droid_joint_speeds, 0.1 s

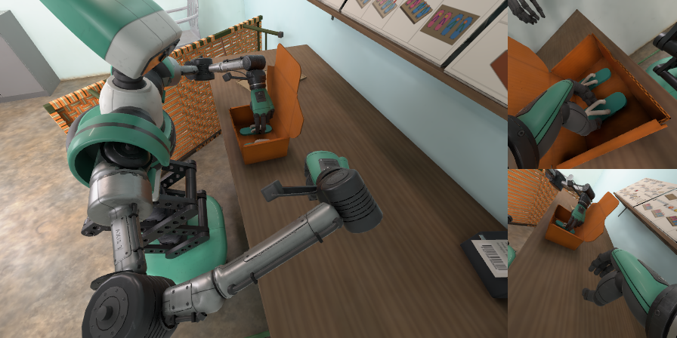R joints 70 82 -33 98 132 -81 -56, 489 -319 959, 7 25 -97, 27 93 26, 38, tips 15 20 124, 21 73 125, 3 74 125, -12 74 122, -28 76 109. L joints 72 48 -50 118 91 -81 -27, 451 79 829, -1 5 -100, -4 100 5, 31, tips 14 -23 125, 24 -67 125, 7 -71 126, -10 -42 56, -22 -42 51. Torso joints 123. Base. Camera 317 -602 1369, 10 65 -75, 98 -20 -4

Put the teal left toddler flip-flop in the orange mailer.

[0.00, 0.00, 0.00, 0.00, 0.00, 0.00, 0.00, 0.60, 0.000, 0.000, 0.000, 0.000, 0.000, 0.000, 0.000, 0.000, 0.000, 0.000, 0.000, 0.000, 0.000, 0.000, 0.000, 0.00, 0.00, 0.00, 0.00, 0.00, 0.00, 0.00, 0.59, 0.001, 0.060, 0.009, 0.000, -0.051, 0.010, -0.001, -0.041, 0.010, 0.000, 0.000, 0.000, 0.002, 0.012, 0.042, 0.000, 0.000, 0.000, 0.00]
